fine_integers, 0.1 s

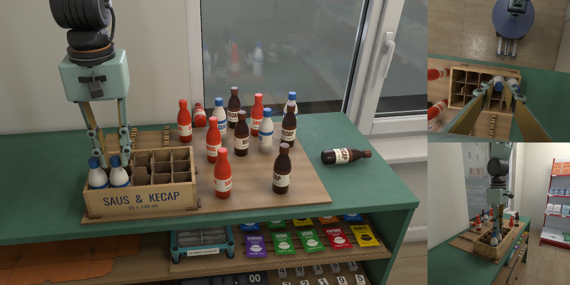R 623 -83 169, 0 0 -100, 0 100 0, 32. Base. Camera -77 -256 647, 83 -7 -55, -10 -99 -2
62319,-8316,16945,12,31382,0,3175,0,0,0

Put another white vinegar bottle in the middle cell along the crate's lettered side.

63171,-9111,20845,-3,31406,28,3176,2,2,1
